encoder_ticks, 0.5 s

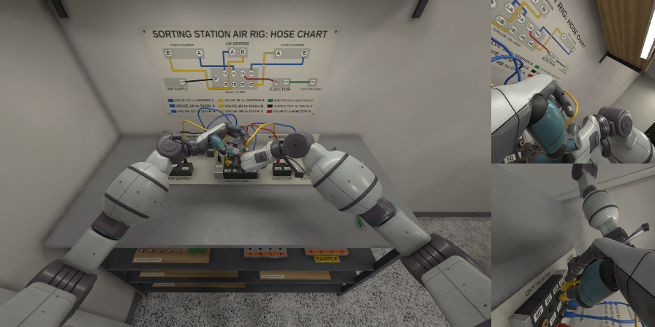R joints 43 33 -42 105 78 -56 -87, 659 7 116, 60 34 -72, -41 91 8, 0, tips 21 47 153, 34 71 155, 8 59 151. L joints 35 30 -28 98 110 -48 9, 637 -2 235, -33 -92 -20, -91 37 -21, 6, tips 23 -39 136, 26 -76 139, 9 -56 86. Torso joints 563. Base. Head 0 45. Camera 117 0 666, 71 0 -71, 0 -100 0
2542,2429,1567,3241,2936,1411,1063,0,21,47,153,34,71,155,8,59,151,2443,2393,1733,3165,3301,1504,2150,6,23,-39,136,26,-76,139,9,-56,86,563,0,0,2048,2047,2560

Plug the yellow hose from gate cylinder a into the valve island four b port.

2541,2429,1566,3241,2935,1412,1063,0,28,66,146,30,52,147,8,56,150,2437,2415,1751,3161,3332,1487,2133,35,22,-20,140,23,-97,141,9,-54,93,563,0,0,2048,2048,2559
